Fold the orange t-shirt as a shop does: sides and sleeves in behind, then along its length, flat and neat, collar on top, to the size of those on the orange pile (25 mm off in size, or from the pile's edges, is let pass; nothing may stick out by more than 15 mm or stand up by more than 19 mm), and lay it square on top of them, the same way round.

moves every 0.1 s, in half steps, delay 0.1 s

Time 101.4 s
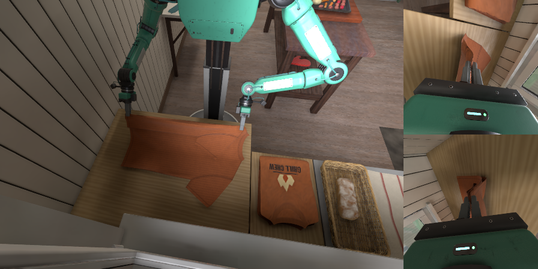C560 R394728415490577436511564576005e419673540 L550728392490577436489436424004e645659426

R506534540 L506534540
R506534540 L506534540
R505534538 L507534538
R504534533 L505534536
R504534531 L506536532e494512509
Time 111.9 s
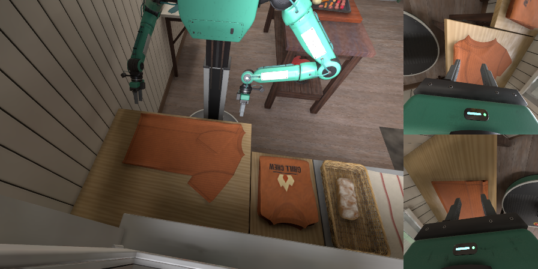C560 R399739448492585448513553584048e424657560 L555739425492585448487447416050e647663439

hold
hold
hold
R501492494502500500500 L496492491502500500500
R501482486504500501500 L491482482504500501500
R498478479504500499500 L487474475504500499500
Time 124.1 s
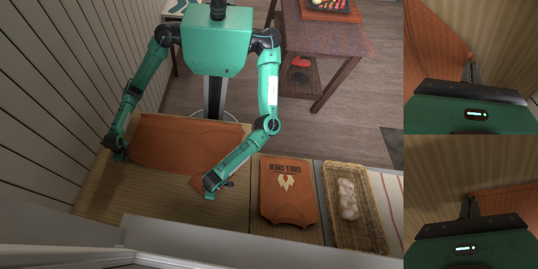C560 R388768365500600500515500599004e394726458 L508768316500600500484500401003e577700380

L503504507
L503504505500500500500
L503504505
hold
hold
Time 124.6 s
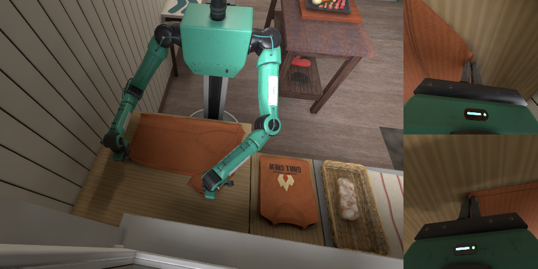C560 R388768366500600500515500599004e394726458 L508768317500600500485500401004e577700380

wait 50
R504496503498500500500 L503492505500500500500
R504490503 L503482505498500500500
R501488504498500502500 L503474505
R501486504496500501500 L503470505498500502500
R503486505496500501500 L503470507496500501500
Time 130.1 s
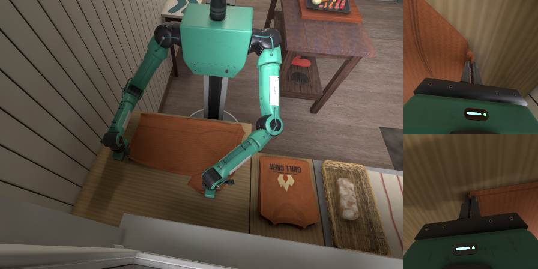C560 R388767366500600498515502599004e393726459 L508765318500600499485499401004e579700380

R503486505496500501500 L502470509496500501500
R501486504496500501500 L502468509496500501500
R501486504496500501500 L502464511496500501500
R503486505494500501500 L503464515494500501500
R503486507494500501500 L505464517494500501500
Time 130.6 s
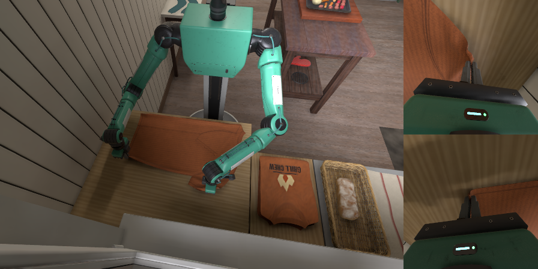C560 R388764367499600494515506599004e393726462 L509756320499600494485494401004e584698379

R502484509494500501500 L505462524496500501500e523488496
R504484511494500501500 L505462525496500501500
R504484511494500501500 L505462527494500501500
R504484511494500501500 L506464532494500501500
R502484513494500501500 L507462536494500501500
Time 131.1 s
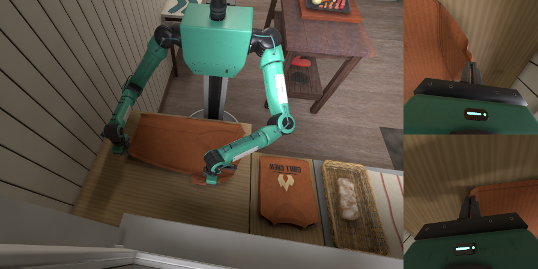C560 R388760369498599488515512598004e392727466 L510746326498599488485488402004e592696379

R503484515494500501500 L508462540494500501500
R505486517494500501500 L507464544494500501500
R505486517493500503500 L507468546493500503500
R504486519491500502500e491498525 L508470551494500501500
R504486519492500500500 L509470555494500501500
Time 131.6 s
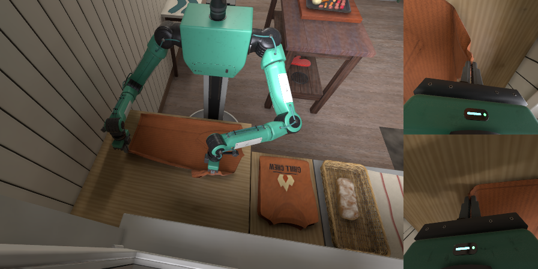C560 R389757373497598482514518597004e390727472 L511737337497598481485481403004e600696380

R504488521492500500500 L509472557494500501500
R504488521492500500500 L511476559494500501500
R505492524494500501500 L512482564494500501500
R505492524493500503500 L509484565494500501500
R505494525491500502500 L511488567492500500500
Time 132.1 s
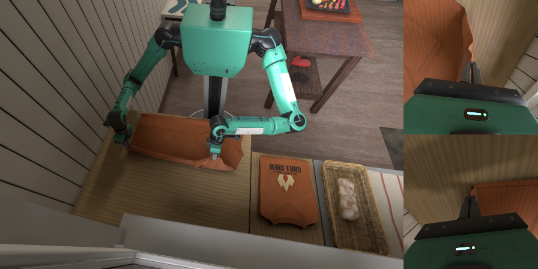C560 R390754379496597474514526595004e389727483 L514730355496596474486474405004e607697383

R503494525492500500500 L511492567491502502500
R505496525492500500500 L511496567494502501500
R505498524491500502500 L511500567494500501500
R505500524491500502500 L511506567492500500500
R504500523492500500500 L511508566492500500500
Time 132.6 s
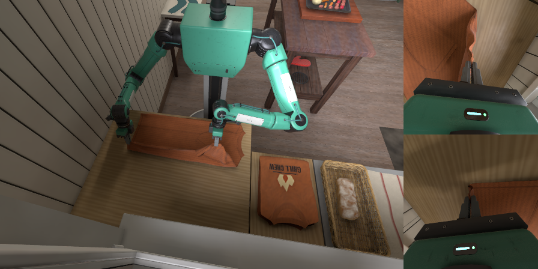C560 R391754385495594467514533593004e390728491 L516729371495594467486467407004e610700386

R504502523492500500500 L512512564494500501500
R504502523491500502500 L510516561494500501500
R506504522493500503500 L509520559494500501500
R504504519494502501500 L509522555492500500500e502518513
R505506517492500500500 L508524553492500500500e502518513
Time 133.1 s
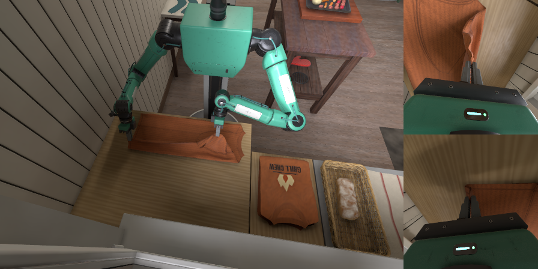C560 R392755391494591460514541590004e392729503 L519735388494591460486459410004e611707391

R504508519492500500500 L509526549494500501500
R505508517493500503500 L509530547494500501500
R503506515493500503500 L508530540494500501500
R504508513494500501500e507498526 L507532536494500501500
R504510513494500501500e507498524 L506532532494500501500
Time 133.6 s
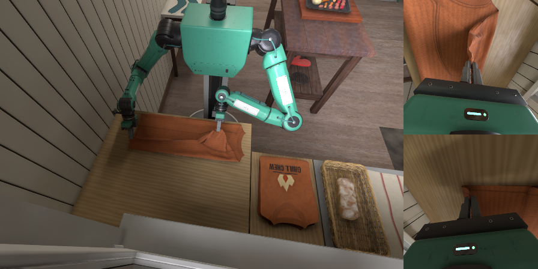C560 R392757395493589454513546588004e395729510 L521742399493589454487454412004e611712395

R502510511494500501500 L506532530494500501500
R502508511494500501500 L505532525494500501500
R502508509494500501500 L505532524496500501500
R503508507494500501500 L504532519496500501500
R503508505494500501500 L505532515494500501500
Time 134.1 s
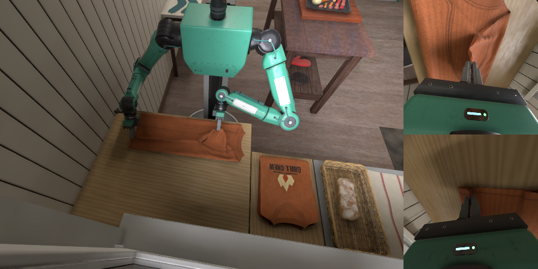C560 R392761397492586449513552585004e399729517 L522752406493586449487449415004e612718401

R503508505494500501500 L504530513494500501500
R503508505496500501500 L502526511496500501500
R501506504496500501500 L502524509496502501500
R501506504496500501500 L503524507496500501500
R501506504496500501500 L503524505496500501500e502502502
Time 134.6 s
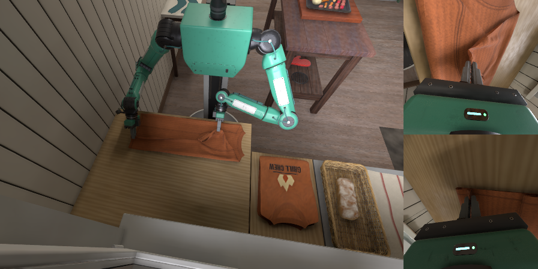C560 R393763398492583445512555583004e401729520 L522759408492583445487445418004e613720403

R502506502496500501500 L502520502
R502504500 L502516502498500502500
L502510502
hold
hold
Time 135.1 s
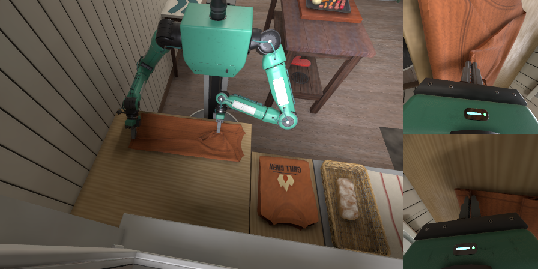C560 R393764398492582444512557581004e403730521 L522764409491582444488443419004e614721404

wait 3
R502498502498500500508 L502498502500500500508
R501496504498500500515 L502496502500500500515
R503496505 L503498505
R503498507500500500503 L503498507498500500503
R502498509 L502498509
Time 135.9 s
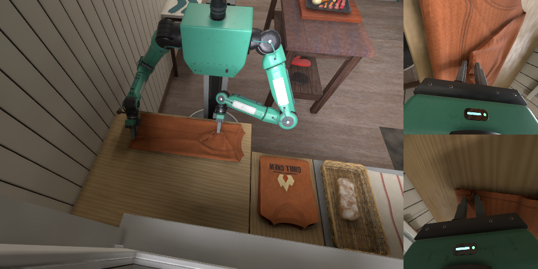C560 R393764398492582443512557581022e403730522 L522763409491582444488443419022e614721405

R504498513 L502498513500500500500
R505498517 L503500517
R504498519 L504500519
R504498521 L506500522
R504500523 L506500522
